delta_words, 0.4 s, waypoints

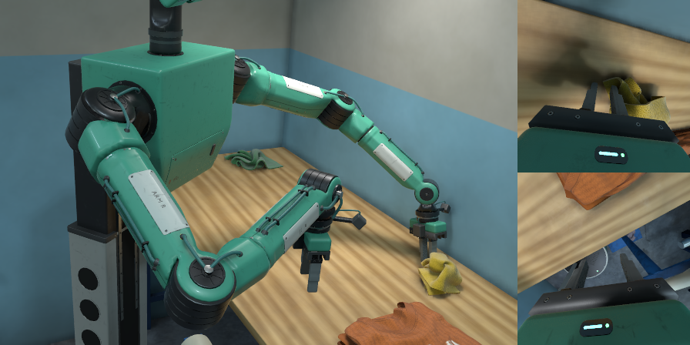R 151 676 1097, -1 100 -1, 14 -1 -99, 62. L 572 878 1565, 12 96 -24, 44 -27 -86, 25. Base. Camera 1696, 2 37 93, 100 -6 0

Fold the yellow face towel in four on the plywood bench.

R right 0 L right 2 down 3 near 5 tipnear 1 close 10 B500500500
